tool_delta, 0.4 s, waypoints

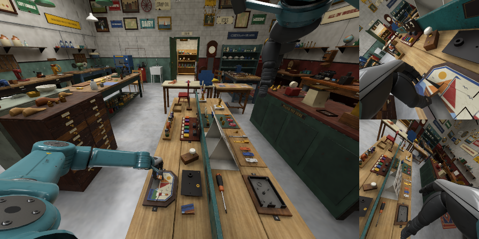R 209 74 313, 0 100 0, 55 0 84, 96, tips 15 -12 123, 21 106 124, 4 106 125. L -123 608 496, 0 100 0, -25 0 -97, 46, tips 15 -12 125, 21 -74 126, 4 -73 126. Base. Camera 663, 0 47 88, 100 0 0

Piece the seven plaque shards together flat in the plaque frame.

R500500500 L496491506500500484485t501486499i500509499m500506499 B500500500
